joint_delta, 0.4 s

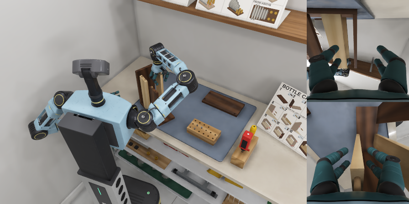R joints 115 35 -103 92 -70 91 93, 487 -135 232, 0 0 -100, -79 61 0, 42, tips 18 -29 131, 19 29 131, -19 29 131, -19 -29 131. L joints -42 40 -17 140 -120 -5 46, 364 91 118, 81 -59 0, 59 81 0, 86, tips 19 51 131, 19 -51 131, -19 -51 131, -19 51 131. Torso joints 714. Base. Camera -655 -645 1291, 63 32 -71, 37 -92 -8

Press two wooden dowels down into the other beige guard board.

R480505489511484476503499t500501500i500500500m500500500r500500500 L503494501499501507499501t500500500i500500500m500499500r500500500 B500500500
